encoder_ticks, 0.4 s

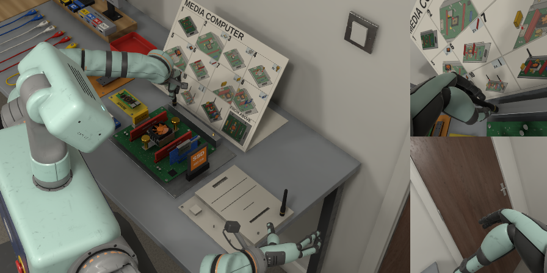R joints 1 14 -12 143 11 -72 111, 439 -176 257, 72 60 -34, 67 -74 11, 81, tips 13 -10 103, 18 89 104, 3 90 105. L joints 28 71 -34 93 60 -81 101, 495 497 83, 0 -1 -100, -68 -73 1, 14, tips 13 -26 104, 17 -53 105, 3 -53 105. Torso joints 290. Base. Camera -85 -733 1306, 34 61 -72, 88 -48 1
2057,2202,1913,3680,2172,1228,3314,81,13,-10,103,18,89,104,3,90,105,2364,2857,1661,3101,2728,1128,3200,14,13,-26,104,17,-53,105,3,-53,105,290,0,0,2048

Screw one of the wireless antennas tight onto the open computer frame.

2056,2202,1913,3681,2172,1228,3313,81,13,-10,103,18,89,104,3,90,105,2495,2684,1676,2925,2901,599,3814,5,13,-30,104,17,-49,105,3,-48,105,290,0,0,2048
